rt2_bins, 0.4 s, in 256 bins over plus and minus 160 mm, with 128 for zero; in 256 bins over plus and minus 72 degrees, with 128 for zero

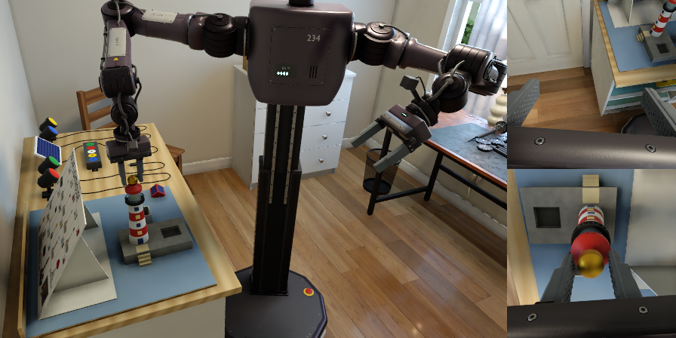R 286 -458 264, 0 0 -100, 49 -87 0, 36. L 491 127 485, 17 -75 -63, -98 -19 -4, 110. Base. Camera 1272 -140 879, -87 2 -50, 0 100 5

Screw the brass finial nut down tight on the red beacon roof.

0 128 128 128 128 128 208 172 128 128 128 128 128 128 0 128 128 128
